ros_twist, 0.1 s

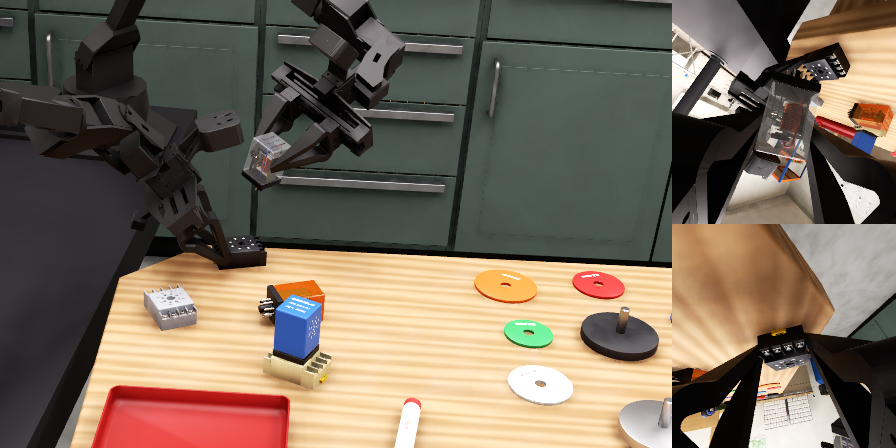R 303 61 19, 59 21 -78, -35 94 0, 39. L 346 120 118, -64 -61 -46, 76 -59 -27, 34. Camera 470 -1081 640, -3 89 -45, 100 7 7

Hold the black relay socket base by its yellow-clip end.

right_twist: {linear: {x: 0.000, y: 0.000, z: 0.000}, angular: {x: 0.00, y: 0.00, z: 0.00}}
right_gripper: {position: 0.035}
left_twist: {linear: {x: -0.024, y: -0.011, z: -0.015}, angular: {x: -0.24, y: -0.28, z: -0.55}}
left_gripper: {position: 0.030}
